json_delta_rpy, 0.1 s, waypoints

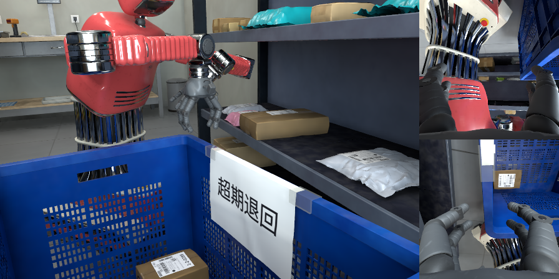R 534 -172 536, -2 -1 -100, -58 -82 2, 69, tips 18 -44 147, 18 41 147, -18 42 147, -18 -41 147. L 344 7 553, -59 -48 -66, 63 -78 1, 126, tips 18 82 142, 18 -82 142, -18 -82 142, -18 82 142. Camera 1031 -1088 785, -44 86 -27, 90 44 -3

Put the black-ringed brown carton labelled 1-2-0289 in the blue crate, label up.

{"right": {"position": {"x": 0.0, "y": 0.0, "z": 16.6}, "rotation": {"roll": 0.0, "pitch": 0.1, "yaw": 0.0}, "thumb": {"thumb_x": 0.0, "thumb_y": -0.1, "thumb_z": 0.2}, "index": {"index_x": 0.0, "index_y": 1.3, "index_z": 0.0}, "middle": {"middle_x": 0.0, "middle_y": 1.6, "middle_z": 0.0}, "ring": {"ring_x": 0.0, "ring_y": -1.6, "ring_z": 0.0}}, "left": {"position": {"x": -0.2, "y": -0.6, "z": 0.5}, "thumb": {"thumb_x": 0.0, "thumb_y": 0.1, "thumb_z": 0.0}, "index": {"index_x": 0.0, "index_y": 0.1, "index_z": 0.1}, "middle": {"middle_x": 0.0, "middle_y": 0.3, "middle_z": -0.6}, "ring": {"ring_x": 0.0, "ring_y": 0.8, "ring_z": 0.3}}}
